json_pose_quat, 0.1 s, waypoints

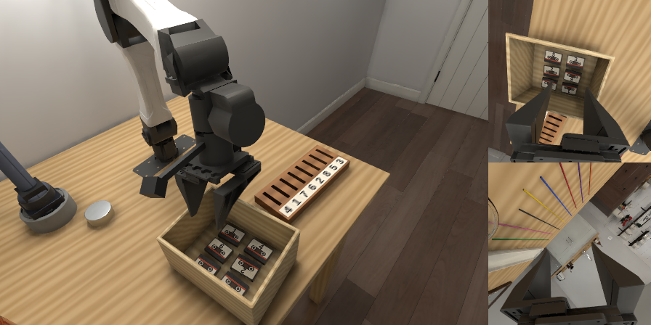R 280 -299 116, 86 9 -50, 24 80 55, 75. L 386 143 132, 15 -18 -97, -99 -3 -15, 58. Camera 613 -20 493, -47 57 -67, 80 59 -6
{"right": {"position": [0.280, -0.299, 0.116], "rotation": [0.460, 0.254, 0.829, 0.192], "gripper": 0.075}, "left": {"position": [0.386, 0.143, 0.132], "rotation": [0.012, 0.706, -0.697, 0.120], "gripper": 0.058}}

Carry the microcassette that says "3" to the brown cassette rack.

{"left": {"position": [0.385, 0.136, 0.124], "rotation": [0.010, 0.706, -0.698, 0.123]}}
